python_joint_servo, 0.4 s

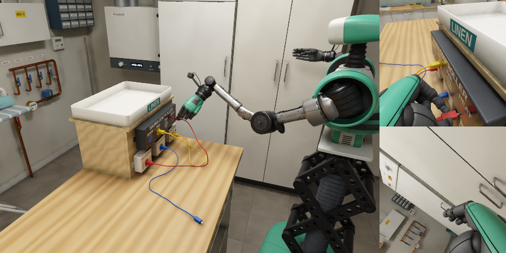R joints -38 29 83 132 -85 46 -110, 311 -506 1282, 85 53 -2, 53 -85 -2, 96, tips 15 -12 123, 21 106 124, 4 106 125, -13 107 122, -28 104 102. L joints 57 -2 -19 59 -34 -99 118, 678 238 1040, 56 12 -82, 20 -98 0, 1, tips 16 -34 124, 17 -56 125, 7 -45 63, -10 -43 56, -22 -42 51. Torso joints 328. Base. Camera 35 1210 1540, 47 -78 -43, -85 -52 1
right.servo_j([-0.657, 0.513, 1.447, 2.304, -1.490, 0.810, -1.927])
right.gripper.move(0.096)
right.move_thumb(0.015, -0.012, 0.123)
right.move_index(0.021, 0.106, 0.124)
right.move_middle(0.004, 0.106, 0.125)
right.move_ring(-0.013, 0.107, 0.122)
right.move_little(-0.028, 0.104, 0.102)
left.servo_j([0.987, -0.027, -0.333, 1.036, -0.592, -1.721, 2.064])
left.gripper.move(0.001)
left.move_thumb(0.016, -0.034, 0.124)
left.move_index(0.017, -0.056, 0.125)
left.move_middle(0.007, -0.045, 0.063)
left.move_ring(-0.010, -0.043, 0.056)
left.move_little(-0.022, -0.042, 0.051)
torso.move(0.328)
base.move(0.000, 0.000, 0.000)

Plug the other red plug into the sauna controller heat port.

left.servo_j([1.010, -0.033, -0.329, 0.992, -0.590, -1.702, 2.072])
left.move_thumb(0.020, -0.060, 0.113)
left.move_index(0.021, -0.030, 0.113)
left.move_little(-0.022, -0.041, 0.051)
